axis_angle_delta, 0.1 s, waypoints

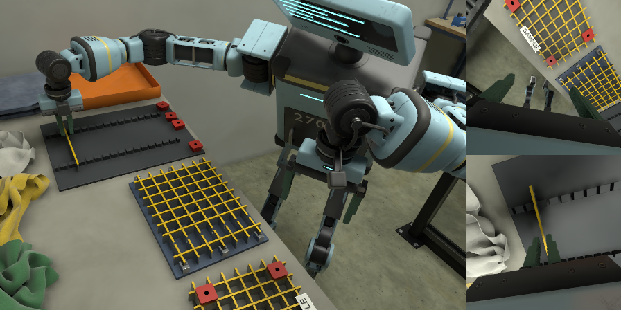R 420 -711 66, 0 -1 -100, -82 57 -1, 13. L 540 59 257, 0 0 -100, 0 -100 0, 110. Base. Camera 1065 76 730, -74 -28 -61, -42 90 10

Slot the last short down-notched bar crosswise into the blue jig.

right position: 0.5 0.5 -2.8; rotation: -0.17 0.40 0.90 0.1
base: 0.0 0.1 0.0
